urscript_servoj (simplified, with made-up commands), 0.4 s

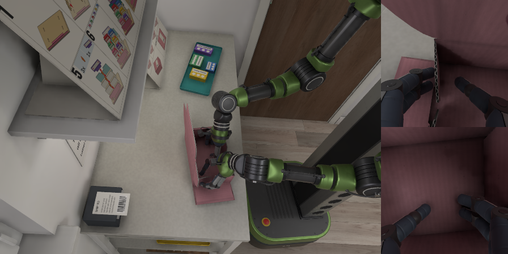R joints -15 7 82 37 -76 94, 515 -40 821, 14 -1 -99, 6 -100 2, 41, tips 0 -29 145, 12 28 146, -12 29 146. L joints -13 -5 90 36 -44 77, 560 95 833, 63 11 -77, 11 -99 -5, 29, tips 0 24 145, 12 -21 147, -12 -24 147. Torso joints 709. Base. Camera 712 508 1823, -10 -55 -83, -99 8 7
right: servoj([-0.2688, 0.1213, 1.4397, 0.6534, -1.3290, 1.6396])
right: rq_move(173)
right: set_thumb([0.000, -0.029, 0.145])
right: set_index([0.012, 0.028, 0.146])
right: set_middle([-0.012, 0.029, 0.146])
left: servoj([-0.2355, -0.0880, 1.5744, 0.6304, -0.7735, 1.3485])
left: rq_move(196)
left: set_thumb([0.000, 0.024, 0.145])
left: set_index([0.012, -0.021, 0.147])
left: set_middle([-0.012, -0.024, 0.147])
set_torso([0.709])
set_base([0.000, 0.000, 0.0000])

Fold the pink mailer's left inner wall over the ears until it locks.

right: servoj([-0.2639, 0.1221, 1.3997, 0.6635, -1.3010, 1.6052])
right: rq_move(163)
right: set_thumb([0.000, -0.032, 0.147])
right: set_index([0.012, 0.027, 0.146])
right: set_middle([-0.012, 0.034, 0.150])
left: servoj([-0.0874, -0.0954, 1.5126, 1.0081, -0.8848, 0.9455])
left: rq_move(222)
left: set_thumb([0.000, 0.018, 0.145])
left: set_index([0.012, -0.013, 0.147])
left: set_middle([-0.012, -0.016, 0.146])
set_torso([0.708])
set_base([0.000, 0.000, -0.0001])
